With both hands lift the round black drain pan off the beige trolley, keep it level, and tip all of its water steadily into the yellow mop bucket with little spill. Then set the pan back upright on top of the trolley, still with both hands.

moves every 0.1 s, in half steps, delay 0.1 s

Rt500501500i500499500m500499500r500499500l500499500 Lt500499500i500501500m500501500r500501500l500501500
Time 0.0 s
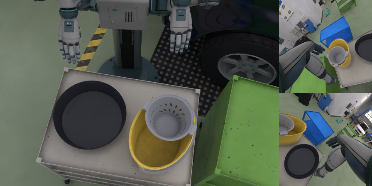C567 R446751404500600500500500400093t515490622i521603619m504605623r487605619l472601598e396753480 L537740412500600499499501600093t515510622i521397619m504395623r487394619l472398598e581756477

R497504504t500512500i500489503m500488500r500488500l500492504 L497506504502500502500t500488500i500511503m500512500r500512500l500508504
R495508507498498500500 L492516509503500505500
R489518516496496501500t500511500m500489500r500489500 L487534518506502511500t500489500m500512500r500511500
R482528525494492501500t500511500i500492502m500489500r500490499l501495502 L477552527511504518500t500488500i500508502m500511500r500510500l500505502
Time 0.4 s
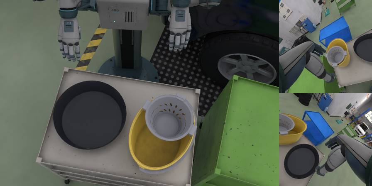C567 R445752405500600499501499400079t515500622i521594622m504595623r488595620l472595602e395754480 L536742413497600501499499600079t515500622i521406622m504405623r488405620l472405602e582756477

R474538534492490501500t500511500i500489501m500488500r500489500l501494502 L469572531518504525500t500489500i500511501m500512500r500511500l500506502
R467548539489490502500t500510500m500490500r500490500 L458588532523506532500t500490500m500506500r500510500e546552501
R463556539488488502500i500495500m500495500r500495500l500495502 L452598531526504537500i500505500m500505500r500504500l500504502e549564498
R462556536488486502500t500499500i500501500m500499500r500498500l500494502 L451600525526502541500t500501500i500499500m500501500r500503500l501506502e547568499
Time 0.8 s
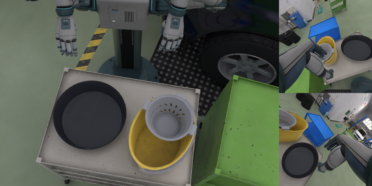C567 R439761412499600491509491401055t515512622i521583623m504582623r488583620l472589604e383761487 L528759421477596515505486599056t515488622i521417623m504416623r488417620l472411604e591765479

R462554532490486500500t501508499i500493500m500496499 L453596517526502543500t501493499i500506500m500506499e542568505
R463554530490486500500t500499500i500498500m500499500l500499500 L454590511523500544500t500501500i500502500m500501500l500501500e537568508
R464550525490488498500t500504499i500497500m500498500l500499500 L455584505521496544500t500496499i500504500m500502500l500502501e535568512
R465546519490488498500t501520495i499489499m500494499 L458578499519494544500t501480495i499512499m500506499
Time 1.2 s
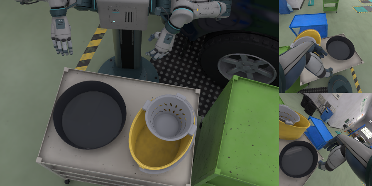C567 R431773419500598482519482404049t515515622i521579623m504580623r488582620l472584606e370777495 L516779424449580531512471595050t515485622i521420623m504420623r488419620l473415605e600780480

R467546515492488499500t500499500i500501500m500501500 L462574494519492546500t500501500i500499500m500499500
R469546513492490497500 L463570488519490548500
R470542509492490497500 L466566484517490547500t499512502
R468542507492490497500 L466564482515488545500
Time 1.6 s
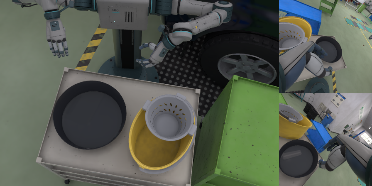C567 R424783422504597475527475407047t515517622i521579623m504580623r488582620l472583606e363792503 L507794423424553537519463591048t515483622i521421623m504420623r488419620l473417606e606792484

R471542503492490497500 L467562480515486545500
R471542501492490497500 L467560478517486545500
R472544499492490497500 L467560476517486543500
R472546498492488497500 L468562473520484542500
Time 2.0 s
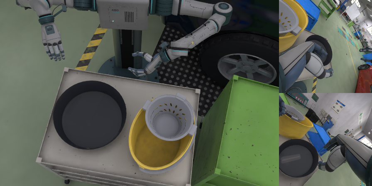C567 R418792423508595469533469411051t515514622i521581623m504581623r488582620l472583606e362806511 L499805419408520534524459588052t515486622i521419623m504419623r488419620l473417606e608800487

R469550493490488496500 L469562469522482540500
R469554489490486498500 L469564465522478538500
R470560485490484500500 L470566461525474532500
R470566483489482502500 L472570457530470525500
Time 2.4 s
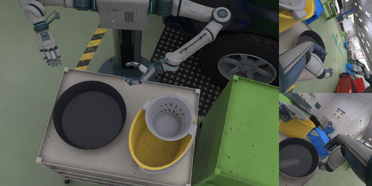C567 R411804421513592464542462417051t515514622i521581623m504581623r488582620l472583606e363818519 L492817412403487522525452584052t515486622i521419623m504419623r488419620l473417606e607805483

R471568479489480504500 L476568458532466513500
R474566475487480508500 L480562462534464501500
R479560476488482510500 L483550469532464491500
R483556479490484511500 L488542472529466482500
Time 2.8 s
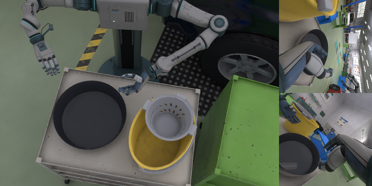C567 R406818416515589458555457428051t515514622i521581623m504581623r488582620l472583606e366827524 L487830402403477493510434575052t515486622i521419623m504419623r488419620l473417606e604809475

R487552480490484511500 L494536477526466478500
R489548478492484511500 L497534479525466474500
R491544478492486511500 L499530484525468472500
R493542481492486511500 L500526486525468470500e444422461
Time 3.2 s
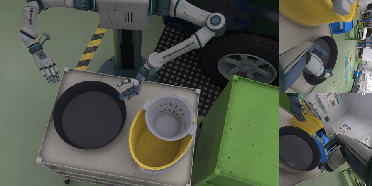C567 R403830411513588454567458438051t515514622i521581623m504581623r488582620l472583606e367830525 L486839396406497466481422559052t515486622i521419623m504419623r488419620l473417606e597794466

R495540481492486511500 L500524488523468469500e435426461
R497540481494486511500 L500522488521468469500
R497540481494488511500 L500522488519466469500
R495540481494488511500 L500522490518468466500
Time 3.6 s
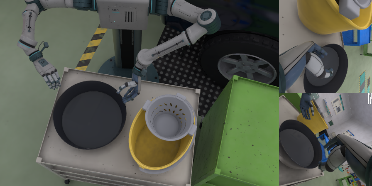C567 R402839406511586451576461448051t515514622i521581623m504581623r488582620l472583606e366829522 L487845393419524446451421538052t515486622i521419623m504419623r488419620l473417606e584777458

R497538481494486511500 L499520492518468466500
R499538484494488511500 L499520494516468466500
R499538482494488509500 L499520494515468468500
R499538482494488509500 L499522496513468468500
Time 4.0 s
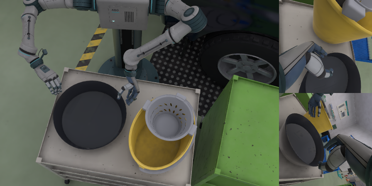C567 R402847402508585448584466457051t515514622i521581623m504581623r488582620l472583606e365828519 L489850391444549433426434513052t515486622i521419623m504419623r488419620l473417606e565766452

R501536482496488510500 L501522496513470468500
R500532486496490510500e492478485 L500518498510474473500
R502522490497494508500e494478489 L500514498507480481500
R503514494497496504500 L502510500504488486500
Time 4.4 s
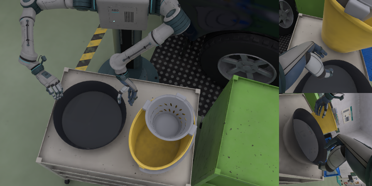C567 R401855399507584446589471466051t515514622i521581623m504581623r488582620l472583606e364824515 L491855390471564429413451491052t515486622i521419623m504419623r488419620l473417606e546764448

R503508496 L502504500501494492500
R500504498500498502500 L500502500
hold
R500500500500500500500 L500500500500500500500
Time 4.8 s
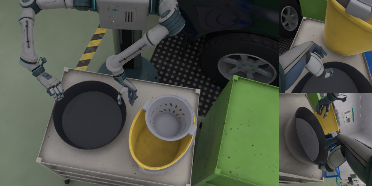C567 R402856398506584445590472468051t515514622i521581623m504581623r488582620l472583606e363822514 L491856390478567429412455486052t515486622i521419623m504419623r488419620l473417606e541764447

hold
R500506500 L498506498
R498516500500502500500 L497518493500502500500
R498532498500504500500 L498534488500504500500
R500550498500506500500 L494552485500504500500
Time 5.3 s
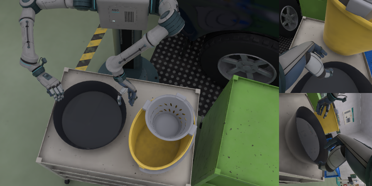C567 R401858398506584445590472467051t515514622i521581623m504581623r488582620l472583606e363822514 L491858389477567429411456487052t515486622i521419623m504419623r488419620l473417606e540766446

R503562496 L490566488500504500500
R505564495 L489574494
R509560495 L486572496
R511558496 L484570497
